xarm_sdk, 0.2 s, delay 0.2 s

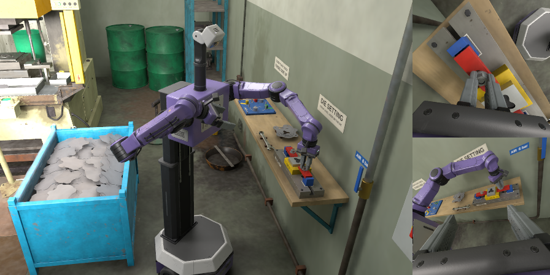R 359 -240 414, 36 82 -44, 80 -51 -31, 94. L 620 90 103, 0 0 -100, -100 10 0, 18. Base. Camera 1030 -1367 1018, -50 73 -47, 82 57 1
right.set_servo_cartesian([358.8, -240.4, 414.4, -144.7, -57.4, 26.5])
right.set_gripper_position(850)
left.set_servo_cartesian([619.8, 90.0, 102.7, 180.0, 0.0, -95.6])
left.set_gripper_position(165)
base.move(0.0, 0.0, 0.0)

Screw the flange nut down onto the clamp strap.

right.set_servo_cartesian([356.8, -240.4, 414.7, -144.8, -57.5, 26.6])
left.set_servo_cartesian([619.1, 90.2, 108.6, 180.0, 0.1, -121.6])
left.set_gripper_position(4)
